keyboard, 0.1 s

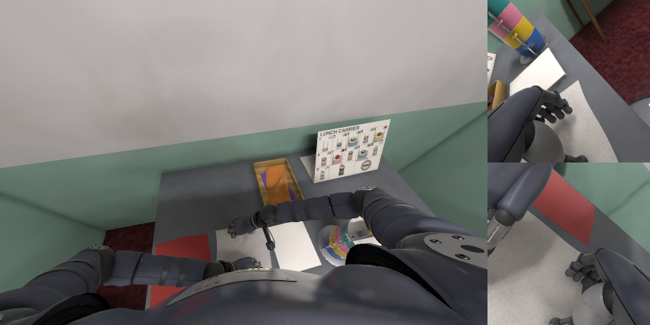R -6 802 168, -2 100 0, -99 -2 -14, 63, tips 15 8 125, 21 86 125, 4 86 126, -13 87 122, -27 88 109. L 14 801 11, 2 100 0, -99 2 -14, 64, tips 15 -8 124, 21 -86 126, 4 -86 125, -12 -86 122, -28 -88 109. Base. Head -9 54. Camera 831, 0 81 58, 100 0 0

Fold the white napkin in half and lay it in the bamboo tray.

R> d1 z8 thumb 0 -1 0 index 0 1 0 middle 0 1 0 ring 0 1 0 little 0 2 -1 L> d1 z8 thumb 0 1 0 index 0 -1 0 middle 0 -1 0 ring 0 -1 0 little 0 -2 -1
